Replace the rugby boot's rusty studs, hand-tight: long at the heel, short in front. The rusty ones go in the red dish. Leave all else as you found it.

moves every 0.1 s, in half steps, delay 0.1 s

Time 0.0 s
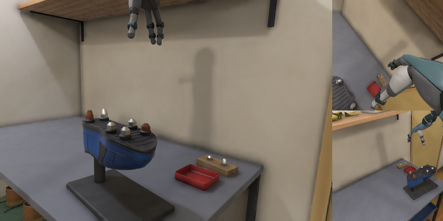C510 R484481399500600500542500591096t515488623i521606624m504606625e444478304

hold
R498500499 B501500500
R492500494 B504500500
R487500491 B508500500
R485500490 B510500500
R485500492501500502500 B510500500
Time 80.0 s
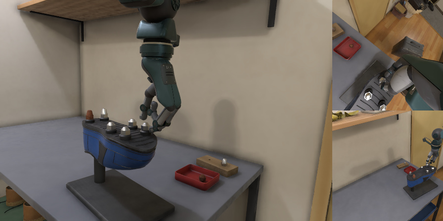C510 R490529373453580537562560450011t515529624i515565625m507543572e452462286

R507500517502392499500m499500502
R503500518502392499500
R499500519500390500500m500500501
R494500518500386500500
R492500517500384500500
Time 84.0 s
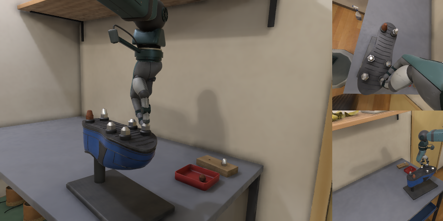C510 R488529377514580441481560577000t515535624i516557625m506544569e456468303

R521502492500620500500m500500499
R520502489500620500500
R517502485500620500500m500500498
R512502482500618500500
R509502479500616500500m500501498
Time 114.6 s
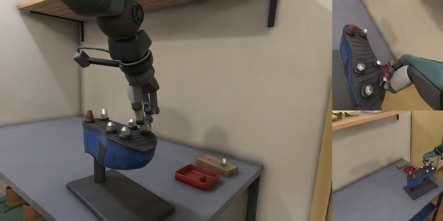C510 R488531375509600497530500595004t515533623i516560625m507544572e443460269

R505500497511538524500t507541476i509461475m500500497
R505500495513540524500t507540477i508462476m500500497
R505500495515540525500t508538480i507464479m500500497
R507500494519542524500t509535482i506466481m500500497
R506500492521542523500t511532484i506468483m500500497
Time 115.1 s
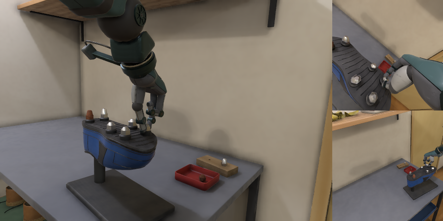C510 R488531375488599509560500580002t510535623i517560625m507544568e442460268

R506502492523542523500t512530486i505471485m500500497
R506502490527540524500t513527488i504473487m500500497
R505504488528538521500t514526489i504474488
R506504490518526514500t516525490i504475488m500501498
Rt517523491i504475488
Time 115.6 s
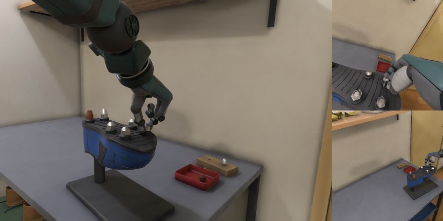C510 R488531375477590536584500555001t506536622i517561625m507544564e439460262

Rt518521492i503476489
R505502495500502500500t519523491i504475489
Rt514518494i502480492
Rt504506499i500493498
Rt499499500i499501500
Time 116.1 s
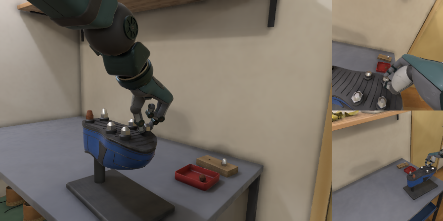C510 R488531375476590537585500553002t506536622i517562625m507545563e439460262

R507500494t500497500i499503500
R505498497t500495500i499504499
R502482499500500500500t505492501i499504499m500499505
R495468503499496498500t507493502i499503500m500499506
R475466513497486495500t507496502m500500506
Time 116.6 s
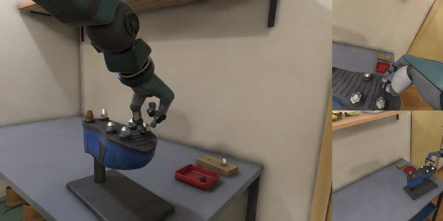C510 R488529374476590537585500553012t508529622i516567625m507544565e439460261

R453474527491474490500m500500503
R432482541486460487500t503499501i500499500m500500502
R416488551485452483500m500500502
R401490557484444479500
R392490562486440479500m499500502
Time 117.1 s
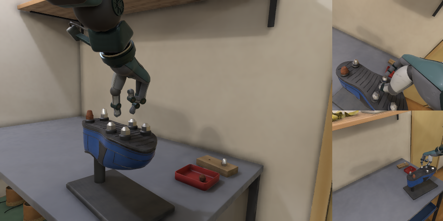C510 R474524382478595521564498577015t515526624i515568625m507544571e441460264

R394492559486444479500m499500502
R404496551489450482500m500500502
R422502540492460486500m500500502
R441506528495472491500
R465506516497484495500
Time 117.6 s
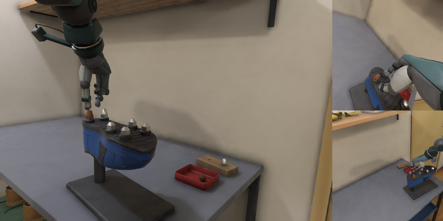C510 R452523394490599503525500597015t515526625i515568625m506544573e444460276

R485502506499494498500
R494500502
hold
hold
hold
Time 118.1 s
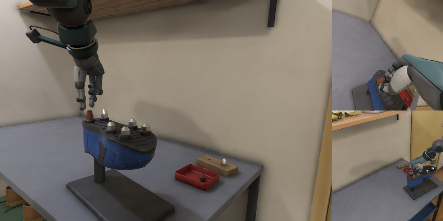C510 R449523396491600502521500598015t515526625i515568625m506544574e444460278

R503512505501502502500
R507524511501504502500
R506528509
R503526503
R500522500
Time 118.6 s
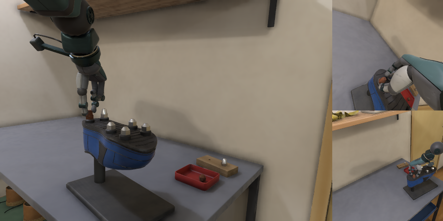C510 R450528397490599502523500597015t515526625i515568625m506544574e444460280

R498520501
R498512501
R500504500
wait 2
Rt500506500i500495500
hold
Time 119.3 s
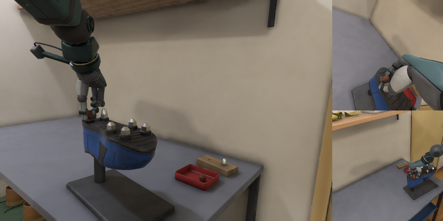C510 R450531397490599502523500597015t515526625i515568625m506544574e444460281

Rt500505500i500495500
Rt500505500i500495500
Rt501508498i501492498
R500500500499496498500t503525490i505475489m500500498
R498500501499484488500t505538480i508463479m500500497
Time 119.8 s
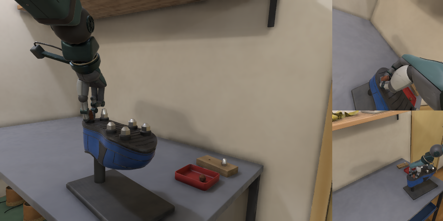C510 R450531397490599502523500597006t515532625i515562626m506544574e444460281

R496498501496470478500t503531485i506470484m500500497
R496498499497462474500t502528487i505473487m500500497
R494498500499460473500t501527488m500500497
R493498498501460473500t499527488m500500497
R491500498503460472500t498526489i505473488m500500497
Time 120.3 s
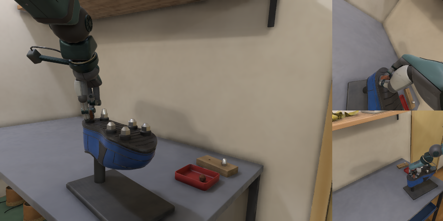C510 R450531397508600500498500600004t519534624i516561625m506544569e444461282

R491500496507460471500
R491500496508460469500t495525489m500500497
R491502496510460468500
R491502496511462470500t493523490i505474488m500500497
R493502496509476479500t492522490m500501498
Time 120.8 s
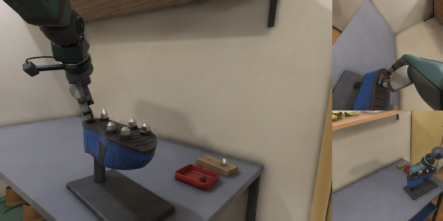C510 R450531397532594513463499593003t522535623i515561625m506544565e444460279

hold
hold
Rt499526489i505473487
Rt500522492i503478491
R500496500t500508498i501493498
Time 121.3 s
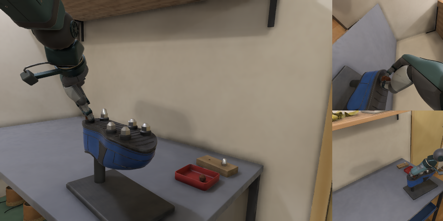C510 R449532397538590521453499588005t514533624i516560625m506545563e443460277

Rt501499500i501501500
R502494499t501498499i501504500
R502494499496500499500t500497499i500505500
R501494502478502502500
R498494507458504505500t500497500i500501500m500499502
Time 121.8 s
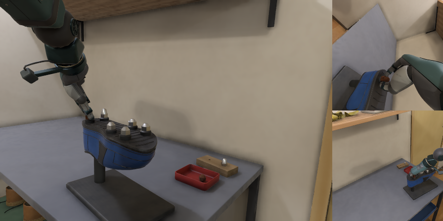C510 R449531397538590520453500588010t515530623i516564625m506545563e443460277

R499494511450508505500t500498501i499501500m500499505
R501494510448508506500m500498507
R503496510448508506500t500499501m500498505
R503498510447508504500i500501500m500499504
R503500512445508504500
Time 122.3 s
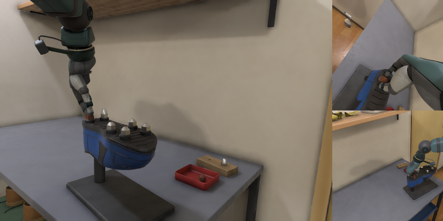C510 R449529398534592479457535583013t515527624i515566625m506543570e444465298

R503502512449508503500m500500502
R502502508468506502500m500501502
hold
hold
Rm500501501
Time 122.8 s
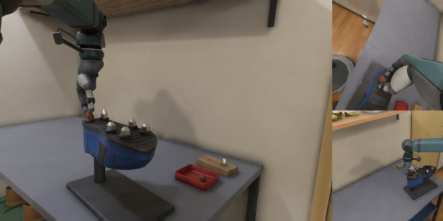C510 R449529399530580448460560569014t515527624i515567625m507543573e445475319

R500502500500500500500t501506500i500497500
hold
R501500496i500497500
R501502498t500501500i499500500
Rt501506498i501494499m500500499
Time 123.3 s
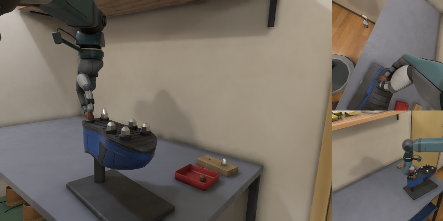C510 R449529399530580448460560569009t515531625i515566625m507544574e445475319

hold
R499500498500492500500t500506498m500500498
R495500495500452500500t500507498i501493498
R491500490500410500500t500508498i501491498m500500498
R490500486500388500500t500509497i501490497
